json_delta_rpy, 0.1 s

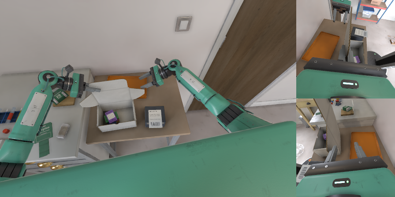R 643 -84 191, 6 89 -46, 100 -3 7, 57. L 594 152 256, 1 -85 -53, -100 3 -7, 4. Base. Head -11 57. Camera 124 -14 838, 53 -11 -84, -20 -98 0

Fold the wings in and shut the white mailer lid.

{"right": {"position": {"x": -1.1, "y": 0.0, "z": 0.1}}, "left": {"grip": 0.00}}
